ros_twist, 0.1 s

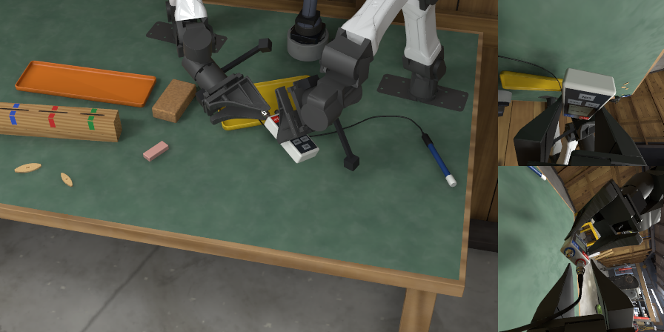R 386 48 141, 49 83 -26, 31 11 94, 34. L 412 114 117, -13 -72 -68, 86 -42 28, 55. Camera 1505 527 1250, -63 -29 -72, -39 92 -4

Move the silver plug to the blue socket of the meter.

right_twist: {linear: {x: 0.016, y: -0.009, z: -0.013}, angular: {x: 0.47, y: 0.84, z: -0.31}}
right_gripper: {position: 0.013}
left_twist: {linear: {x: 0.000, y: 0.000, z: 0.000}, angular: {x: 0.00, y: 0.00, z: 0.00}}
left_gripper: {position: 0.044}
